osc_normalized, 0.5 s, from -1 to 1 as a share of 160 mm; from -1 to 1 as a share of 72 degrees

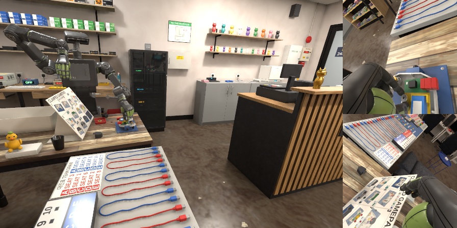R 425 -45 1106, 0 0 -100, 100 0 0, 96, tips 15 -12 123, 21 106 124, 4 106 125, -13 107 122, -28 104 102. L 596 309 805, 0 0 -100, -89 -45 0, 4, tips 15 -33 124, 15 -61 125, 7 -44 74, -10 -40 66, -22 -39 59. Base. Camera 1747 137 1244, -86 40 -32, 41 91 4

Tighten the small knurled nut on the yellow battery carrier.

[-0.003, 0.005, 0.001, 0.000, 0.000, 0.000, -1.00, 0.000, 0.000, 0.000, 0.000, 0.000, 0.000, 0.000, 0.000, 0.000, 0.000, 0.000, 0.000, 0.000, 0.000, 0.000, 0.013, 0.005, -0.008, -0.001, 0.009, -0.618, 1.00, 0.002, -0.070, -0.024, 0.009, 0.064, -0.024, 0.000, -0.001, -0.026, 0.000, 0.000, -0.025, 0.000, 0.000, -0.022, 0.000, 0.000, 0.000]
